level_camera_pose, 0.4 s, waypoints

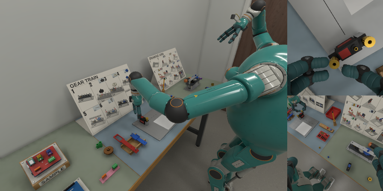R 524 183 996, -63 78 -4, 6 9 99, 126, tips 0 -75 146, 12 74 147, -12 74 147. L -43 537 682, 1 100 -1, 22 -1 -97, 18, tips 0 18 129, 12 -17 130, -12 -17 131. Base. Camera 589, -1 51 86, 100 2 0
R631546499437578496506509599126t500500500i500500500m500500500 L489634420501600499522499403018t500500500i500500500m500500500 B500500500

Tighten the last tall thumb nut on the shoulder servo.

L489634421501600499520499402008t500493500i500501500m500508500
